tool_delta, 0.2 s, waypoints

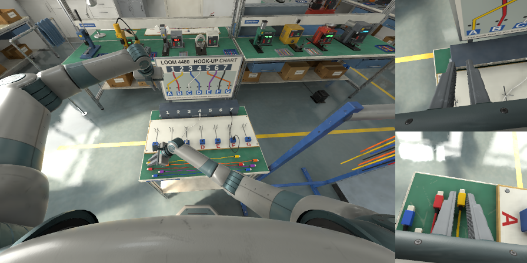R -291 776 316, -71 70 -6, -8 0 100, 19. L -235 479 651, -3 88 47, 100 0 7, 19. Base. Head 0 54. Camera 1595, 0 82 58, 100 0 0

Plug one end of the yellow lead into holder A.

R500500500500500500481 L500500500 E500500
